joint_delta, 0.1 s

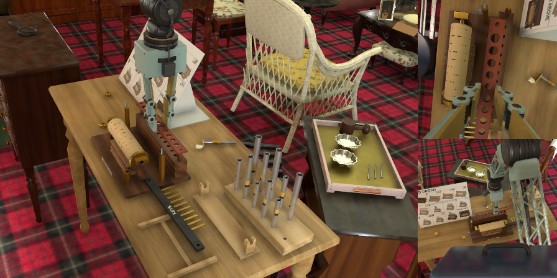R joints 0 40 108 -2 33 -89, 763 -10 938, -1 -2 -100, 100 -1 -1, 29. Torso joints 154. Camera 295 -1013 1648, 44 69 -57, 86 -50 7

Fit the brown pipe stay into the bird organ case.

R476517482518494509494
